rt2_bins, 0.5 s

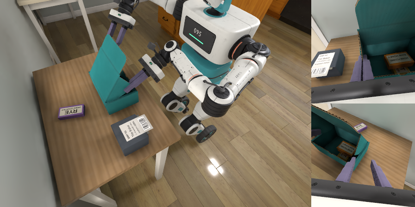R 494 -233 156, 65 27 -71, 38 -92 0, 50. L 539 29 113, 88 -2 -47, -2 -100 0, 2. Base. Camera 688 490 644, -33 -50 -80, -85 53 2

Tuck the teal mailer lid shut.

0 142 121 174 133 137 198 80 128 128 128 128 128 128 252 128 128 128
